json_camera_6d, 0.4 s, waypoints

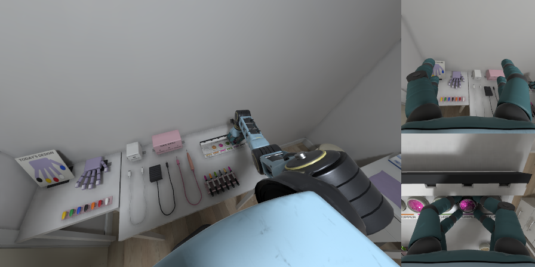R 223 49 884, 0 65 76, 94 -25 21, 18, tips 19 -18 130, 19 16 130, -19 18 130, -19 -18 130. L -474 73 205, -21 -46 86, 95 -31 7, 112, tips 19 66 131, 19 -66 131, -19 -66 131, -19 66 131. Base. Head -33 50. Camera 1535, 0 -64 -76
{"right": {"position": [0.223, 0.049, 0.884], "rotation": [-0.330, -0.721, 0.610, 0.944, -0.251, 0.214], "gripper": 0.018, "thumb": [0.019, -0.018, 0.130], "index": [0.019, 0.016, 0.130], "middle": [-0.019, 0.018, 0.130], "ring": [-0.019, -0.018, 0.130]}, "left": {"position": [-0.474, 0.073, 0.205], "rotation": [-0.231, -0.835, -0.499, 0.949, -0.306, 0.072], "gripper": 0.112, "thumb": [0.019, 0.066, 0.131], "index": [0.019, -0.066, 0.131], "middle": [-0.019, -0.066, 0.131], "ring": [-0.019, 0.066, 0.131]}, "base": [0.000, 0.000, 0.000], "head": [-0.568, 0.870]}

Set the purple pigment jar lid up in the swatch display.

{"right": {"position": [0.224, 0.044, 0.875], "rotation": [-0.330, -0.723, 0.607, 0.944, -0.252, 0.214], "gripper": 0.027, "thumb": [0.019, -0.022, 0.130], "index": [0.019, 0.021, 0.131], "middle": [-0.019, 0.023, 0.130], "ring": [-0.019, -0.022, 0.130]}, "left": {"position": [-0.474, 0.073, 0.205], "rotation": [-0.231, -0.835, -0.499, 0.949, -0.306, 0.072], "gripper": 0.112, "thumb": [0.019, 0.066, 0.131], "index": [0.019, -0.066, 0.131], "middle": [-0.019, -0.066, 0.131], "ring": [-0.019, 0.066, 0.131]}, "base": [0.000, 0.000, 0.000], "head": [-0.568, 0.870]}
